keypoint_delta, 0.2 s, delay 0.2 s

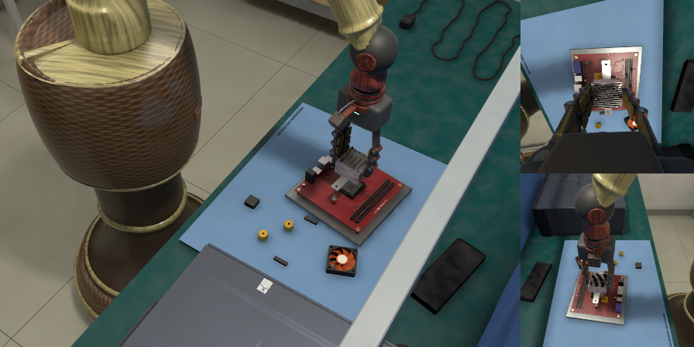R 190 876 791, 1 100 0, 75 -1 -67, 57. Camera 997, 0 76 65, 100 0 0

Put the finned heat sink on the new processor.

R499509499511500491491500508
